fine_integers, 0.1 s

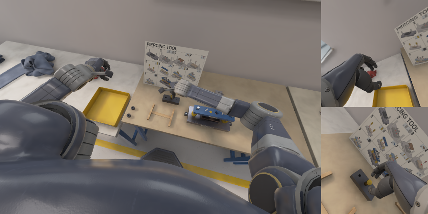R 522 41 88, 0 0 -100, 94 34 0, 33, tips 15 23 124, 24 69 126, 6 71 125, -10 40 66, -21 39 59. L 438 398 273, 33 11 -94, -89 -30 -34, 43, tips 15 -18 124, 24 -75 126, 6 -75 126, -10 -40 66, -21 -39 59. Base. Head 14 62. Camera 96 17 694, 45 11 -88, 24 -97 0
52249,4073,8808,18055,25693,36,3263,1467,2263,12429,2388,6935,12557,605,7118,12509,-978,4041,6600,-2112,3924,5927,43757,39812,27339,-23109,16570,-2949,4275,1478,-1768,12431,2383,-7547,12554,608,-7537,12560,-990,-3993,6565,-2137,-3893,5927,0,0,0,2475,10818

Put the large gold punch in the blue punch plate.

52190,4029,7037,18058,25686,62,2423,1467,2663,12429,2388,6335,12557,605,6618,12509,-981,4046,6616,-2086,3924,5927,43770,39838,27306,-23110,16569,-2948,4293,1434,-1701,12431,2381,-7552,12552,606,-7543,12556,-995,-4033,6549,-2091,-3901,5905,-4,-2,2,2473,10800
